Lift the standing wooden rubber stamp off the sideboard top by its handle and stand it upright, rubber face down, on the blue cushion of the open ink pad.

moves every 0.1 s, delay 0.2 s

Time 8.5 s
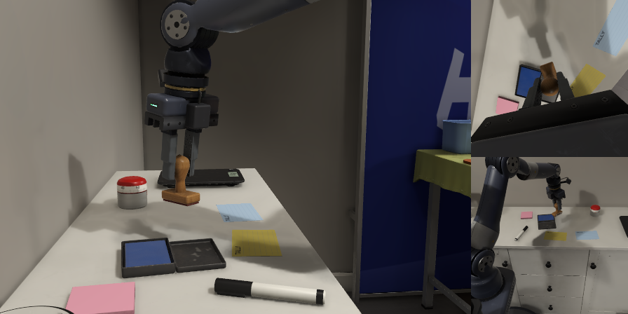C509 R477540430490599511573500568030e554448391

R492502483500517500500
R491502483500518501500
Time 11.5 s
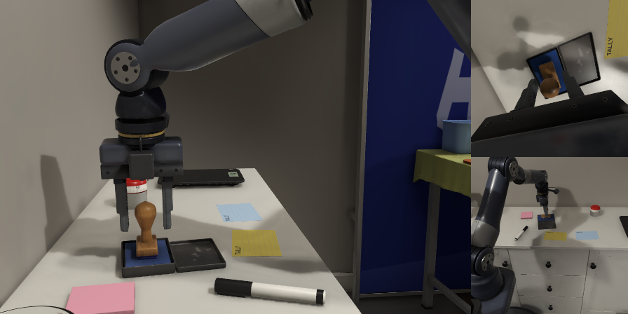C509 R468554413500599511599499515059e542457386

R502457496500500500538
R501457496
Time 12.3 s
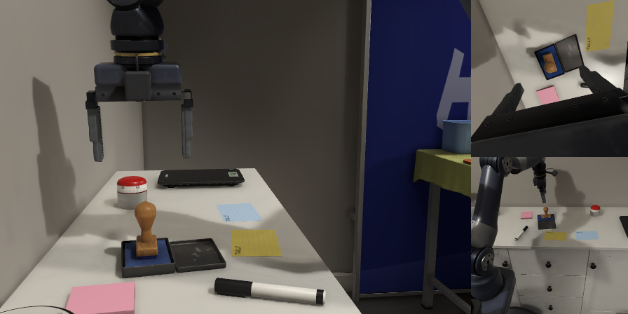C509 R468527411499599511599499515110e549450383

hold
hold
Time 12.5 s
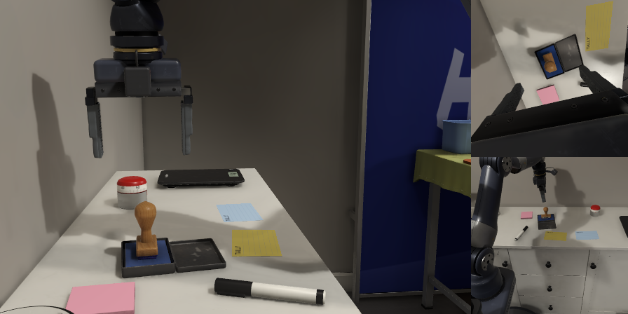C509 R468527411499599511599499515110e549450383

hold
R501500500
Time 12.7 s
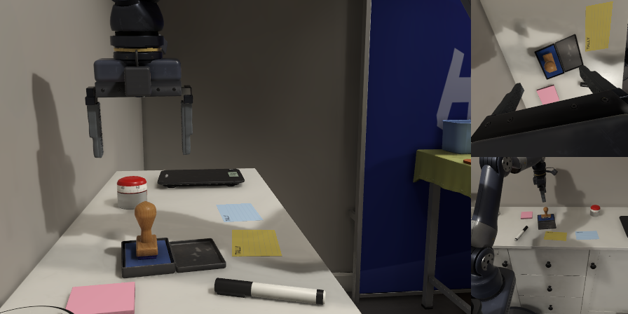C509 R468527411499599511599499515110e548450383

hold
hold
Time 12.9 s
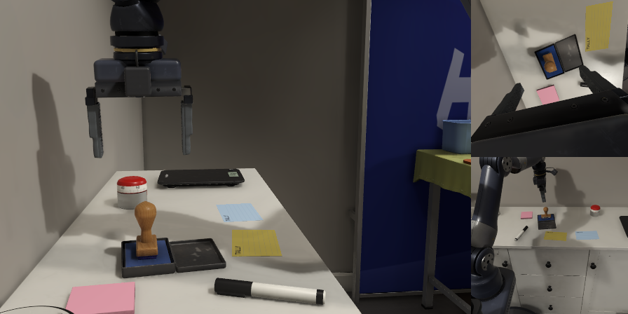C509 R468527411499599511599499515110e548450383

hold
hold
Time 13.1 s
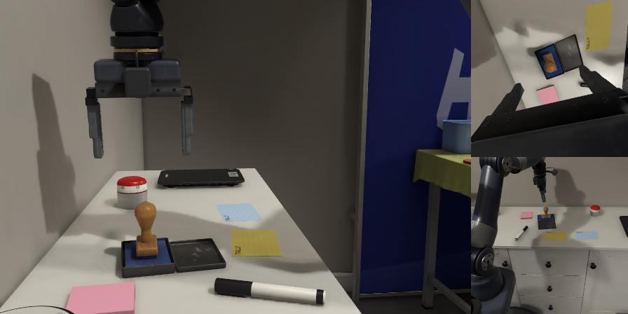C509 R468527411499599511599499515110e548450383

done
